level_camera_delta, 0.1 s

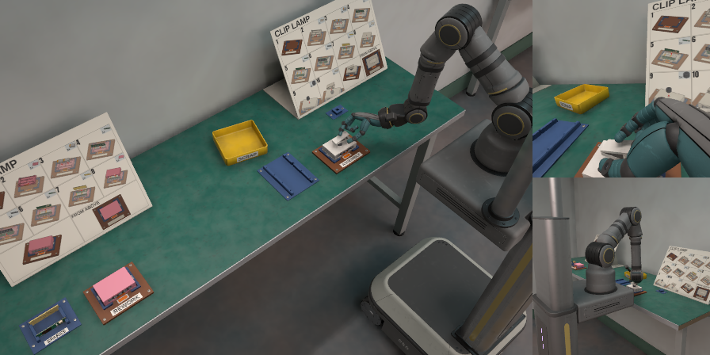R 227 1178 1139, -65 58 -48, -62 -4 78, 14, tips 13 21 104, 13 58 105, 6 37 57. Base. Camera 1252, -1 77 64, 100 1 0

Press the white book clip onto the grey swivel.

R503501497500500500501t500500500i500500500m500500503 B500500500
